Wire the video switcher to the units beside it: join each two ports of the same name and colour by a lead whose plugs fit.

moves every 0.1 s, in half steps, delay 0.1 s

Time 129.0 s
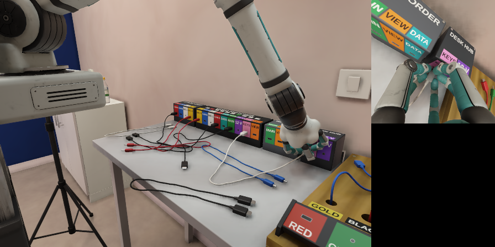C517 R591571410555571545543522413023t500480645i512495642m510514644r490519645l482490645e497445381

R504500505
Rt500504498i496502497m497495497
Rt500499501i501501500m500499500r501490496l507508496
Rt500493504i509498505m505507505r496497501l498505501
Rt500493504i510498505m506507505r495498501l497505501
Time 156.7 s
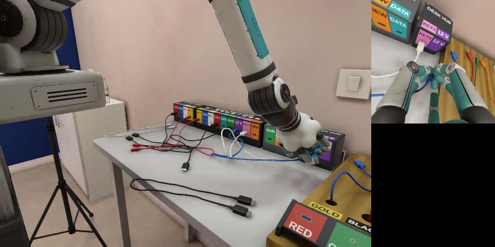C517 R587567393563568537530522407011t500486644i511496642m506509642r493515644l486491644e493439374

R528518524500470500500
R525518524500482500500
R522514522
R512506514
hold
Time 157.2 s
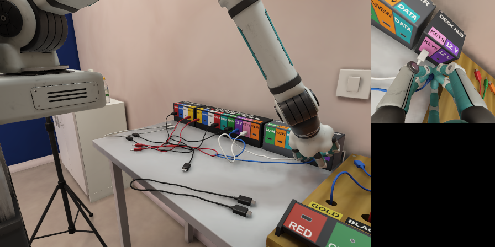C517 R593571399556568547545523414011t500486644i511496642m506509642r493515644l486491644e497447374

hold
hold
hold
hold
hold
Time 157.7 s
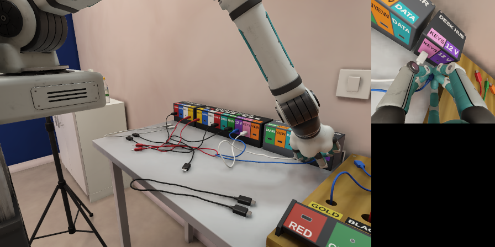C517 R594571399556568547545523414011t500486644i511496642m506509642r493515644l486491644e498447374

R497496501
hold
hold
R497498501
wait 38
R506500509499494502500
R513502513498492503500
R513502513498494503500
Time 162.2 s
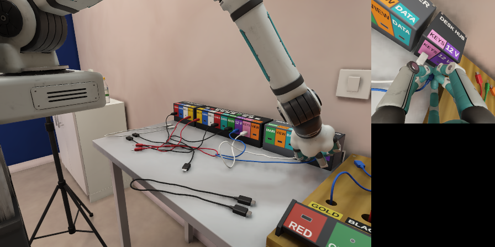C517 R595572401554569549548522415011t500486644i511496642m506509642r493515644l486491644e498449375

R508498510
R505496508
R502494504
R504498505
R507500504
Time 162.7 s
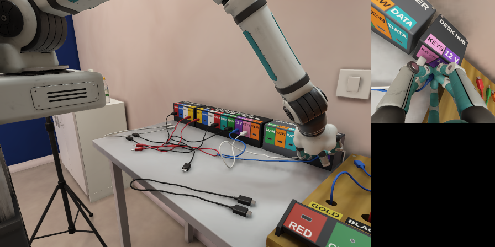C517 R597572403552570549548523415011t500486644i511496642m506509642r493515644l486491644e499450376

R507500504
R506496506
hold
hold
hold
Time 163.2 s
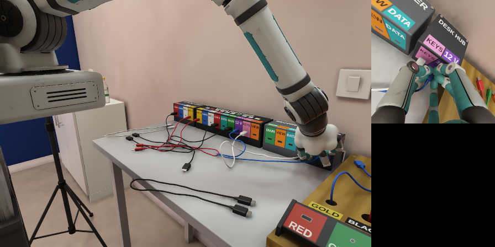C517 R598572403552570549548523415012t500486644i511496642m506509642r492515644l486491644e499451376

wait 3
R505496503t500502498i497502498m499497498r504491496l507507496
R506496501t500509494i488504492m493490492r509484490l516510489
Rt500514490i481507485m489483485r514478482l524513482
R505498503t500511493i485505489m491486488r511481486l520512485
R506498506t500511493i483506488m489484486r512479484l522514484
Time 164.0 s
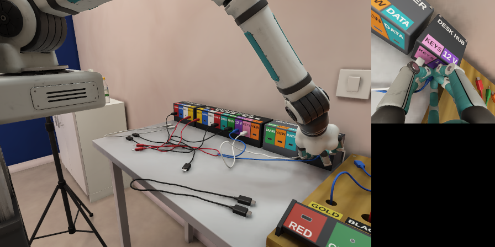C517 R598572403552570549548523415006t500490641i508497640m505508641r494513643l488490643e499451376

R509498508i484505488l521515484
R512498512
R513498513
R515500514
R513500513
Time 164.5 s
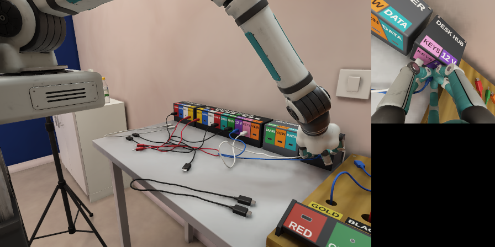C517 R599572403552570549548523415006t500490641i507498640m504508641r494513643l488490643e499452376

R513500513
hold
hold
R516502517
R518502520498500499500
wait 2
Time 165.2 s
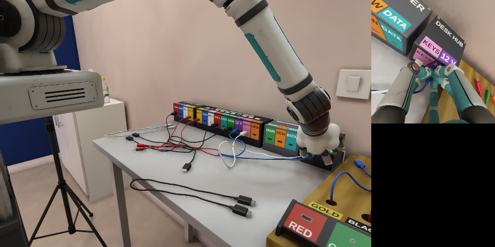C517 R599572404553570549548522415006t500490641i506498639m503508641r493513643l488490643e499452377

R514504515
R510504511
R513502510
R516502512
R517504515
